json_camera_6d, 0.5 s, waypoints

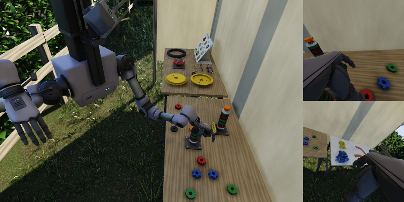R -398 99 641, 0 79 62, 70 44 -56, 96, tips 15 -12 123, 26 105 124, 5 106 125, -16 106 122, -40 102 103. L 336 248 1110, 9 97 20, -95 15 -27, 51, tips 15 -1 124, 25 -91 126, 5 -43 74, -11 -40 65, -27 -37 59. Base. Camera 1867, 0 -79 -62
{"right": {"position": [-0.398, 0.099, 0.641], "rotation": [0.710, -0.434, 0.555, 0.704, 0.438, -0.558], "gripper": 0.096, "thumb": [0.015, -0.012, 0.123], "index": [0.026, 0.105, 0.124], "middle": [0.005, 0.106, 0.125], "ring": [-0.016, 0.106, 0.122], "little": [-0.040, 0.102, 0.103]}, "left": {"position": [0.336, 0.248, 1.110], "rotation": [0.289, 0.171, -0.942, -0.953, 0.145, -0.266], "gripper": 0.051, "thumb": [0.015, -0.001, 0.124], "index": [0.025, -0.091, 0.126], "middle": [0.005, -0.043, 0.074], "ring": [-0.011, -0.040, 0.065], "little": [-0.027, -0.037, 0.059]}, "base": [0.000, 0.000, 0.000]}

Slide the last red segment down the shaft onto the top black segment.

{"right": {"position": [-0.398, 0.099, 0.641], "rotation": [0.710, -0.436, 0.554, 0.705, 0.439, -0.558], "gripper": 0.096, "thumb": [0.015, -0.012, 0.123], "index": [0.026, 0.105, 0.124], "middle": [0.005, 0.106, 0.125], "ring": [-0.016, 0.106, 0.122], "little": [-0.040, 0.102, 0.103]}, "left": {"position": [0.323, 0.356, 1.154], "rotation": [0.549, 0.081, -0.832, -0.801, 0.335, -0.496], "gripper": 0.051, "thumb": [0.015, -0.002, 0.124], "index": [0.025, -0.091, 0.126], "middle": [0.005, -0.043, 0.073], "ring": [-0.012, -0.041, 0.065], "little": [-0.027, -0.038, 0.059]}, "base": [0.000, 0.000, 0.000]}
